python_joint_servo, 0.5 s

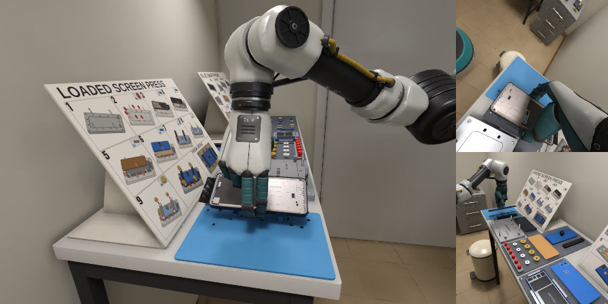R joints 49 41 69 41 -107 -56, 495 -538 52, -28 -31 -91, 67 61 -42, 70, tips 15 5 124, 24 89 125, 7 90 125, -10 43 56, -22 41 51. Torso joints 273. Base. Camera 731 -255 240, -51 -80 -31, -83 55 -6
arm.servo_j([0.857, 0.710, 1.198, 0.720, -1.876, -0.969])
arm.gripper.move(0.070)
arm.move_thumb(0.015, 0.005, 0.124)
arm.move_index(0.024, 0.089, 0.125)
arm.move_middle(0.007, 0.090, 0.125)
arm.move_ring(-0.010, 0.043, 0.056)
arm.move_little(-0.022, 0.041, 0.051)
torso.move(0.273)
base.move(0.000, 0.000, 0.000)

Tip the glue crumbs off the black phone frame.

arm.servo_j([0.708, 0.804, 1.308, 1.152, -1.588, -0.866])
arm.gripper.move(0.055)
arm.move_thumb(0.016, 0.023, 0.123)
arm.move_index(0.023, 0.080, 0.126)
arm.move_middle(0.006, 0.081, 0.125)
arm.move_ring(-0.011, 0.042, 0.056)
arm.move_little(-0.021, 0.041, 0.051)
